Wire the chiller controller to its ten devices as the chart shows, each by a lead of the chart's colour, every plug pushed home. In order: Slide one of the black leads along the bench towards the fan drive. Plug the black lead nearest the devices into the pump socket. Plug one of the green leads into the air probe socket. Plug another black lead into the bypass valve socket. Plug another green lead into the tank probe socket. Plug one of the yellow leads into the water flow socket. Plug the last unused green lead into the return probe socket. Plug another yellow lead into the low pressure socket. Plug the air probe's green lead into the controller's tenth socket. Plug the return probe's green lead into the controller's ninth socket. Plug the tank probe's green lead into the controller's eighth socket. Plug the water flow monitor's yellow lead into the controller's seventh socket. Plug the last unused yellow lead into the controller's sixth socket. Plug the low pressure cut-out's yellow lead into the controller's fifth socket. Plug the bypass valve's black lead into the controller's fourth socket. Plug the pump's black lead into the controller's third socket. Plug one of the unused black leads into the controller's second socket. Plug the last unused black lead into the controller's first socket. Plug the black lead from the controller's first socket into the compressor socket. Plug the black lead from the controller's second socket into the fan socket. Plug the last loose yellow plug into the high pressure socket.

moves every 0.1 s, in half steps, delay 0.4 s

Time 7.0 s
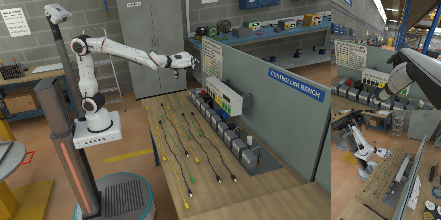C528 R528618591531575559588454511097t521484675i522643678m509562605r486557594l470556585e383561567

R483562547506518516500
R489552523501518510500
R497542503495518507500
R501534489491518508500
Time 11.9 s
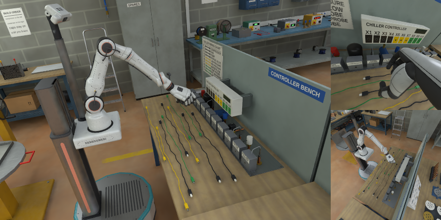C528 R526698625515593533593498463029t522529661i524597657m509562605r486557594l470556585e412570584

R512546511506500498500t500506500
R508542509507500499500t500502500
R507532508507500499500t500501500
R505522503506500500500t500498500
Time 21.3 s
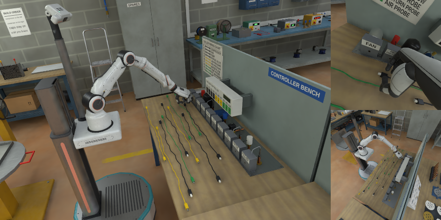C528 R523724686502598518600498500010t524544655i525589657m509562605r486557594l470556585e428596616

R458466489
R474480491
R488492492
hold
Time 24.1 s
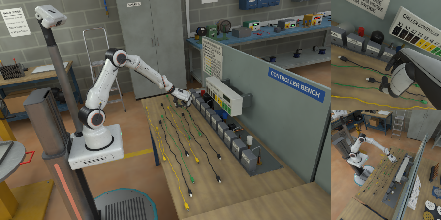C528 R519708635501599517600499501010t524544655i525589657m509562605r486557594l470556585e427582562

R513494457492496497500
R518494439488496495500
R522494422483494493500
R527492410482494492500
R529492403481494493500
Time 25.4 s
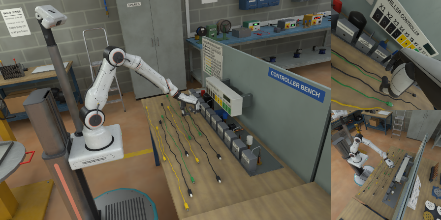C528 R532706594511599489599490512010t524544655i525589657m509562605r486557594l470556585e428576549

R532492403478496496500
R531494401478496496500
R529494403479496494500
R531494404478496496500
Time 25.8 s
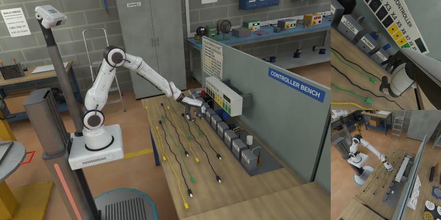C528 R540704569516595473598488518010t524544655i525589657m509562605r486557594l470556585e430575542

R532496403479498497500
R531500404479498497500
R531506404477496498500
R531514404479496500500
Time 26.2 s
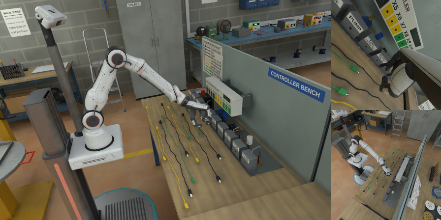C528 R547703550519590461597489522010t524544655i525589657m509562605r486557594l470556585e432575538

R530522407479496500500
R527522421480496501500
R521522436483496502500
R513518457490496501500
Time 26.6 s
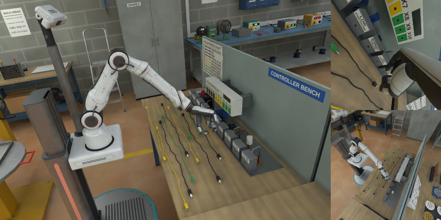C528 R555703525521581446596493527010t524544655i525589657m509562605r486557594l470556585e438579531

R507510475494498500500
R501502489
hold
R498498501
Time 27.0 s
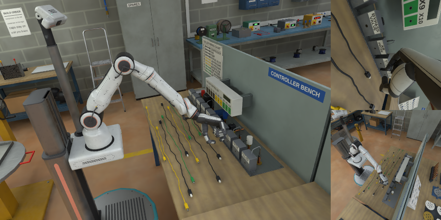C528 R560709508521574436595499530010t524544655i525589657m509562605r486557594l470556585e445583528

hold
hold
hold
hold
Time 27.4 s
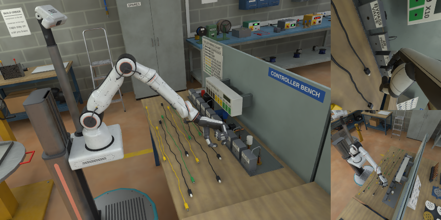C528 R561709506522573435595499531010t524544655i525589657m509562605r486557594l470556585e445584527

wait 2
R498506501497502500500
R497516503494502500500
R497530503489506496500
R497542503486508493500
R495550504485508495500
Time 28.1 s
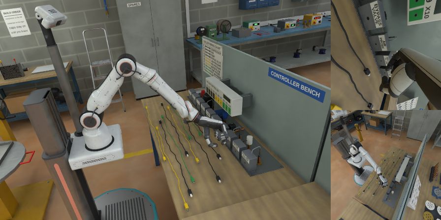C528 R561710506522573435595499530010t524544655i525589657m509562605r486557594l470556585e445584527

R495548504486508496500
R495540504489506496500
R497532503493504498500
R498528501
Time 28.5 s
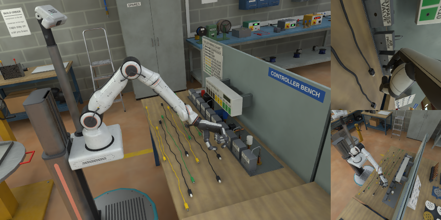C528 R561718507519566427597499525010t524544655i525589657m509562605r486557594l470556585e452592532

R500524500
R499522498
R499516498
R497508500
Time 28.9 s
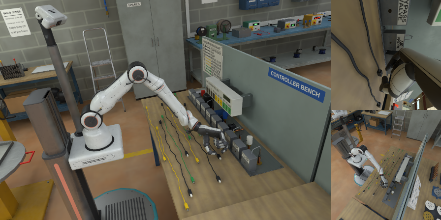C528 R560726507517562423598499521010t524544655i525589657m509562605r486557594l470556585e457599535

hold
hold
hold
hold
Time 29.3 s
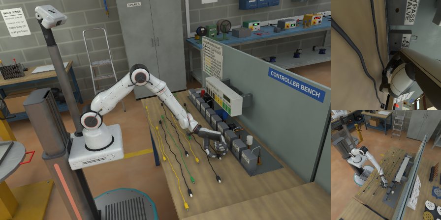C528 R560730507518562423598499522010t524544655i525589657m509562605r486557594l470556585e459601535

R499502498
R499504498
R499504498
Rt501506500i501495500
R499502498
Ri500495500
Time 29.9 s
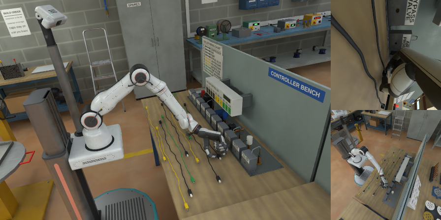C528 R560731507518562423598499522010t524544655i525589657m509562605r486557594l470556585e459602535

R497504500t501503500i501495500
Rt501498500i500499500
Rt502505496i502493496m500500498r500501498l500500498
Rt502513493i502486492m500500495r500500496l500500496
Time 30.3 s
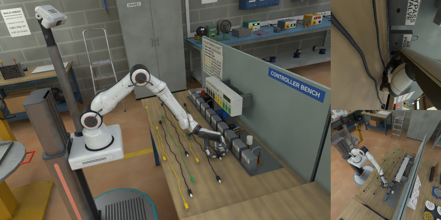C528 R560731507518562423598499522004t524549655i525586657m509562605r486557594l470556585e459602535

R496504498498500501500t503519490i504481489r500500496l501501496
Rt502517492i503483491m500500495r500500496l501501496
Rt502518492i503482491m500500496r500500496l501501496
Rm500500496r500501496
